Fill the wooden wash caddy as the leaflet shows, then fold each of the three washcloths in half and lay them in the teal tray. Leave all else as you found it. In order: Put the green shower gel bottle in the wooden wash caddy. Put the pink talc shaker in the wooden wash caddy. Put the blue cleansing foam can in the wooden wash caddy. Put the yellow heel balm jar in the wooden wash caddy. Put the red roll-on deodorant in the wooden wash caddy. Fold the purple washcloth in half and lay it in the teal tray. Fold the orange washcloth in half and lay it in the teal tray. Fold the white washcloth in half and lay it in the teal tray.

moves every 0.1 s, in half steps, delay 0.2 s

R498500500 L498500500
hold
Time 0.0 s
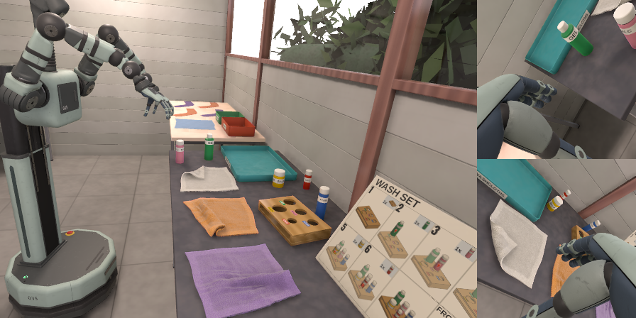C520 R419572558499600500600501495081t513490603i518589604m503590605r489590602e336495530 L400591665500600500400500504081t513510603i518411604m503411605r489410602e342496634

R498502498 Li501500500r500509501
L498502498m501500500r500536496
Li502500500m502500500r502553473
Lr502543457
Lr502519463
hold
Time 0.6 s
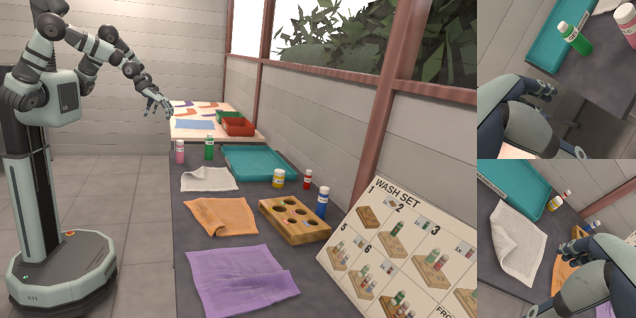C520 R419572558499600500600501495081t513490603i518589604m503590605r489590602e336495530 L400591665500600500400500504081t513510603i519411604m505411605r490458587e342496634

Lr500501494
Lr500499496
hold
Ri501500500r500491501
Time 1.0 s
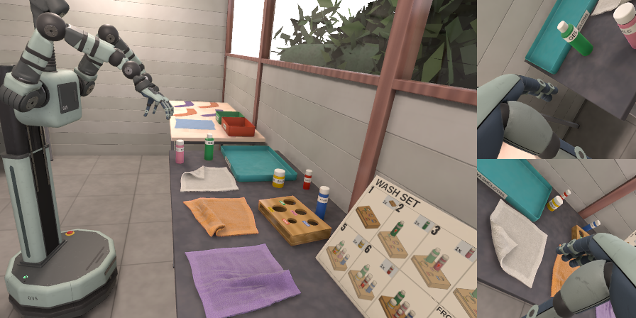C520 R419572558499600500600501495081t513490603i518589604m503590605r489590602e336495530 L400592665500600500400500504081t513511603i520411604m505411605r491467559e342496634

Rm501500500r500464495
Ri502500500m502500500r502447472
Rr502458456
Rr502482465
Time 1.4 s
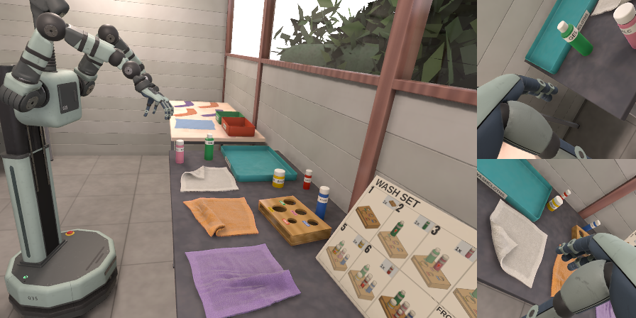C520 R419572558499600500600501495081t513490603i518589604m504590605r489575603e336495530 L400592665500600500400500504081t513511603i520411604m505411605r491466556e342496634

Rr501497483
Rr500499494
Rr500500495
B504502501
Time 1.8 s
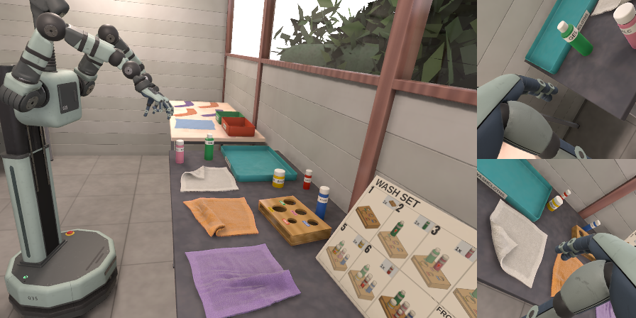C520 R419572558499600500600501495081t513489603i520589604m505590605r492534560e336495530 L400592665500600500400500504081t513511603i520411604m505411605r491466556e342496634

B514507502
B526514504
B536520506
B541522508
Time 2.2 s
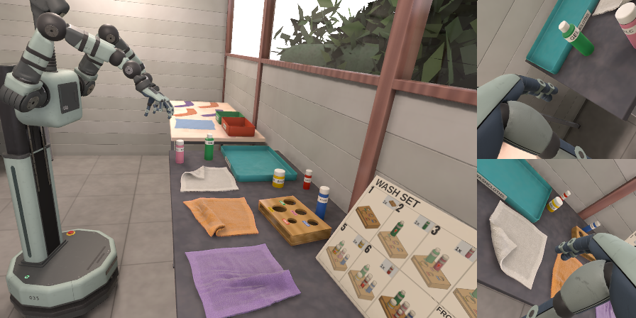C520 R421571559500600500600500495081t513489603i520589604m505590605r491534556e339495531 L401591665501600501400501504081t513511603i520411604m505411605r491466556e345496635

B542522508
B536519506
B526514504
B513507503
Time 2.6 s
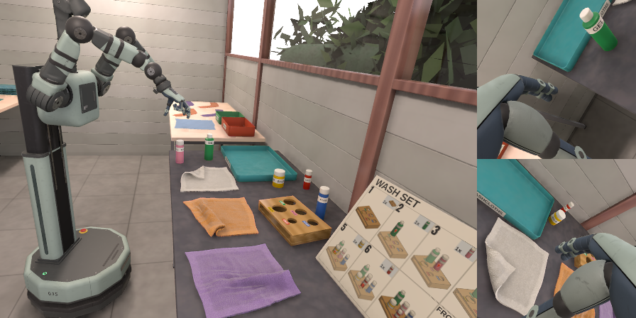C520 R442572573499600500600501497081t513489603i520589604m505590605r491534556e361495543 L420592678500600500400500502081t513511603i520411604m505411605r491466556e365496647

hold
hold
hold
hold
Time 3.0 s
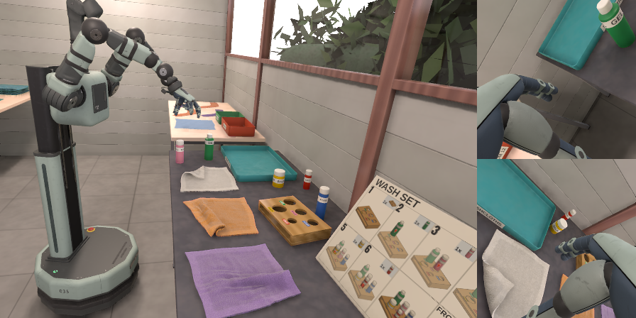C520 R447572576499600500600501498081t513489603i520589604m505590605r491534556e365495545 L424592682500600500400500501081t513511603i520411604m505411605r491466556e367495649

hold
hold
hold
hold
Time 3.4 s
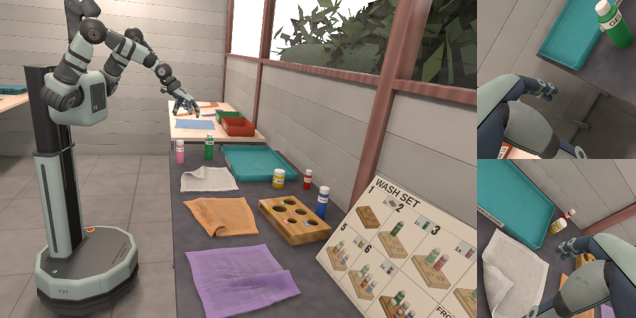C520 R447572576499600500600501498081t513489603i520589604m505590605r491534556e365495545 L424592682500600500400500501081t513511603i520411604m505411605r491466556e368496649

hold
R498504502i500499501
R493516516500494500500t500503501i500494501m500496500
R484534534500486500500t500507501i500490501m500493500
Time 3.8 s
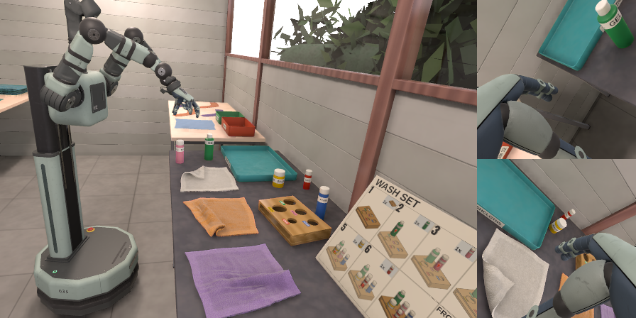C520 R447572576499600500600501498081t513489603i520589604m505590605r491534556e365495545 L424591681500600500400500501081t513511603i520411604m505411605r491466556e367496649

R478552553500476500500t500510501i500490500m500490500
R472564566500470500500t500506500i500493499m500490500
R471570573500470498500t500504500i500500499m500495500
R471572575502470498500t500505500i500499500m500496500
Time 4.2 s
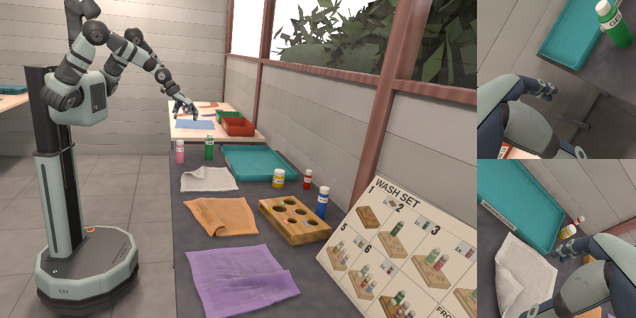C520 R444580585499600500599501511068t513498605i520577606m505581605r491534556e369497548 L424591681500600500400500501081t513511603i520411604m505411605r491466556e368496649

R469570573502468500500t500512501i500495500m500495500r500500499
R471570571500468500500t500501500i500499500m500499500r500501500
R472566568500470500500t500504500i500498500m500497500r500501500
R475558560500474500500t500497500i500502500m500501500r500500501
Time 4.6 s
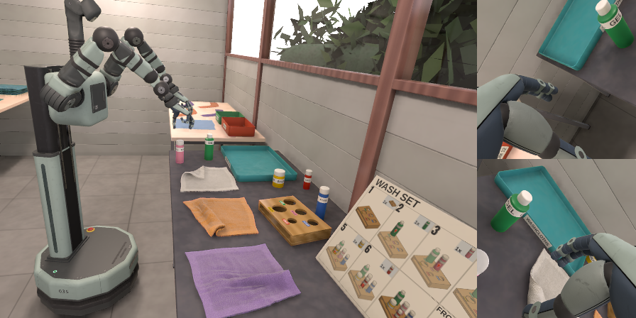C520 R438595601500600500594500534055t513506605i520573606m505574605r491534555e376504555 L424592682500600500400500501081t513511603i520411604m505411605r491466556e368496649

R480544545500482500500t500498500
R487530529502488500500
R492516514
R496504503500498500500
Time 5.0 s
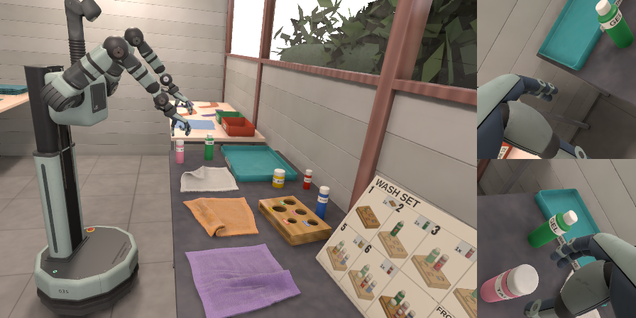C520 R434606612500600499588500548058t513504605i520575606m505575605r492534556e379509561 L424592682500600500400500501081t513511603i520411604m505411605r491466556e368496649

hold
hold
hold
hold
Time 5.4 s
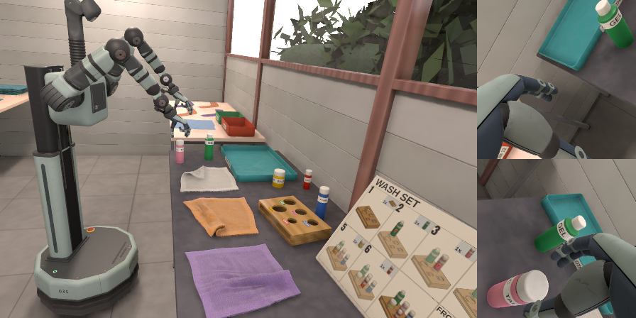C520 R433608614500600500586500551059t513503605i520575606m505575605r492534556e380510562 L424592682500600500400500501081t513511603i520411604m505411605r491466556e368496649

R497502496
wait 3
R501510496t500502500i500497500m500497500
R503522493t500503500i500496500m500495500
R501530494i500496500m500495500
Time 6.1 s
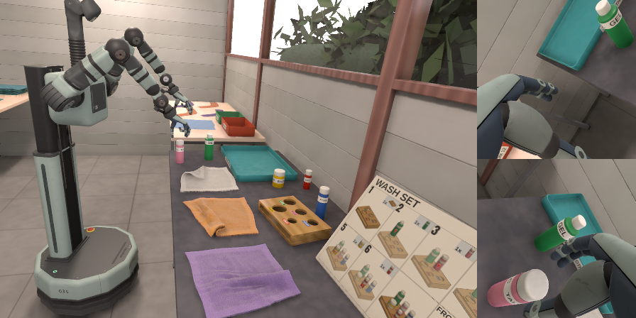C520 R433608614500600500586500551059t513503605i520575606m505575605r492534556e380510561 L424592682500600500400500501081t513511603i520411604m505411605r491466556e368496649

R499534496t500503500i500496500m500495500
R498528500t500503500i500496500m500495500
R498520500t500503500i500495500m500495500
Rt500503500i500495500m500495500
